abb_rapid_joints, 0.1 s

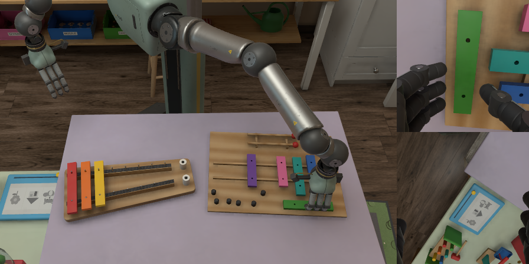R joints 131 3 -110 92 -71 41 88, 483 40 204, 0 0 -100, 0 100 0, 126, tips 0 -75 145, 23 74 147, 0 74 147, -23 74 147. L joints 26 111 -84 44 -54 54 91, 46 893 68, 3 2 -100, -67 -74 -4, 38, tips 0 28 145, 23 -27 147, 0 -27 147, -23 -27 147. Torso joints 590. Base. Camera 734 1154 1210, -39 -48 -79, -78 63 1
T_ROB_R: MoveAbsJ [131.2,2.9,-110.2,91.7,-70.9,40.6,88.3], vmax, fine, tool0;
T_ROB_R: g_MoveTo 126.1;
T_ROB_R: Set_thumb [0.0,-75.3,145.1];
T_ROB_R: Set_index [23.0,73.6,146.7];
T_ROB_R: Set_middle [0.0,73.6,146.7];
T_ROB_R: Set_ring [-23.0,73.6,146.7];
T_ROB_L: MoveAbsJ [25.5,111.3,-84.4,44.1,-54.2,53.6,91.2], vmax, fine, tool0;
T_ROB_L: g_MoveTo 37.5;
T_ROB_L: Set_thumb [0.0,28.3,144.8];
T_ROB_L: Set_index [23.0,-26.5,146.5];
T_ROB_L: Set_middle [0.0,-26.9,146.6];
T_ROB_L: Set_ring [-23.0,-26.8,146.6];
Set_torso [590.3];
Set_base [0.0,0.0,0.0];

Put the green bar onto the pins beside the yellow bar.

T_ROB_L: MoveAbsJ [29.0,110.6,-85.9,45.5,-54.2,49.7,92.1], vmax, fine, tool0;
T_ROB_L: g_MoveTo 31.0;
T_ROB_L: Set_thumb [0.0,22.3,143.8];
T_ROB_L: Set_index [23.0,-23.5,146.5];
T_ROB_L: Set_middle [0.0,-23.9,146.6];
T_ROB_L: Set_ring [-23.0,-23.8,146.6];
